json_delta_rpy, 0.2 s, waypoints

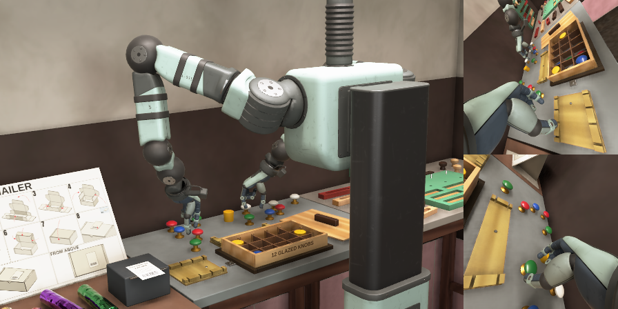R 524 -88 851, -1 -1 -100, 64 76 -1, 23, tips 13 15 105, 13 64 105, 5 37 62, -8 34 55. L 323 262 911, 0 1 -100, -61 79 1, 23, tips 12 -15 104, 12 -64 105, 5 -36 62, -8 -34 55. Base. Camera -992 1035 1451, 80 -55 -22, -57 -82 -3

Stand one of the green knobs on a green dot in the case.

{"right": {"position": {"x": 21.9, "y": 2.1, "z": -8.9}, "rotation": {"roll": 0.1, "pitch": -0.3, "yaw": 0.0}, "thumb": {"thumb_x": -0.1, "thumb_y": 0.2, "thumb_z": 0.0}, "index": {"index_x": 0.0, "index_y": -0.3, "index_z": 0.0}, "middle": {"middle_x": 0.0, "middle_y": 0.1, "middle_z": -0.4}, "ring": {"ring_x": 0.0, "ring_y": -0.1, "ring_z": -0.3}}, "left": {"position": {"x": 0.0, "y": -0.1, "z": -0.1}, "grip": 0.28, "thumb": {"thumb_x": 0.0, "thumb_y": 0.3, "thumb_z": 0.0}, "index": {"index_x": 0.0, "index_y": 0.2, "index_z": 0.0}, "middle": {"middle_x": 0.0, "middle_y": -0.2, "middle_z": -0.2}, "ring": {"ring_x": 0.0, "ring_y": 0.0, "ring_z": 0.1}}, "base": {"forward": -0.1, "left": 0.1, "turn_left": 0.0}}
